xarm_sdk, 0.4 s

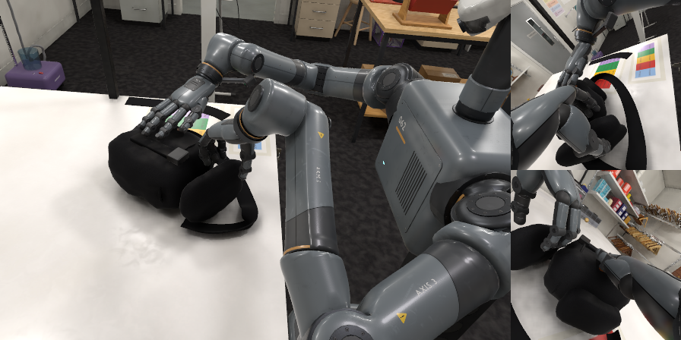R 581 -144 97, 16 22 -96, 60 75 28, 29, tips 58 103 74, 33 143 96, 6 155 99, -22 144 97. L 470 -26 118, 1 -1 -100, -71 71 -1, 56, tips 16 -10 124, 27 -83 125, 6 -83 125, -16 -83 121. Camera 457 556 598, -5 -76 -65, -100 -1 9
right.set_servo_cartesian([581.3, -144.5, 96.5, 163.8, -0.7, 141.3])
right.set_gripper_position(260)
right.move_thumb(57.7, 103.0, 74.0)
right.move_index(33.4, 143.0, 96.4)
right.move_middle(5.6, 154.7, 98.7)
right.move_ring(-21.9, 144.2, 96.7)
left.set_servo_cartesian([469.9, -26.0, 118.0, -179.2, 0.2, -134.9])
left.set_gripper_position(496)
left.move_thumb(16.4, -10.4, 124.0)
left.move_index(26.9, -83.1, 124.8)
left.move_middle(5.6, -82.9, 124.7)
left.move_ring(-15.8, -83.3, 121.1)

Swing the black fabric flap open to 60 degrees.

right.set_servo_cartesian([581.5, -145.0, 77.0, 164.9, -0.9, 141.3])
right.set_gripper_position(245)
right.move_thumb(58.2, 103.6, 74.2)
right.move_index(33.7, 141.8, 96.5)
right.move_middle(5.6, 151.7, 102.8)
right.move_ring(-21.6, 143.5, 97.4)
left.set_servo_cartesian([470.7, -26.9, 96.9, -179.3, 0.2, -135.0])
left.set_gripper_position(497)
left.move_thumb(16.3, -10.2, 124.0)
left.move_index(26.7, -83.3, 124.8)
left.move_middle(5.6, -83.4, 124.6)
left.move_ring(-16.3, -83.1, 121.1)
